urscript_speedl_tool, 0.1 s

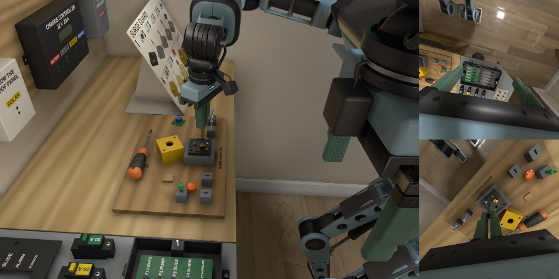R -8 459 652, -1 100 1, -55 0 -84, 7. L 142 226 209, 0 100 0, -1 0 -100, 110. Base. Camera 578, 1 62 79, 100 -2 0

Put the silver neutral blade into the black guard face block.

speedl(in_tool([-0.003, -0.001, 0.013, 0.00, 0.00, 0.00]), a=5) # right
rq_move(255) # right
speedl(in_tool([0.000, 0.000, 0.000, 0.00, 0.00, 0.00]), a=5) # left
rq_move(0) # left
set_base([0.000, 0.000, 0.00])
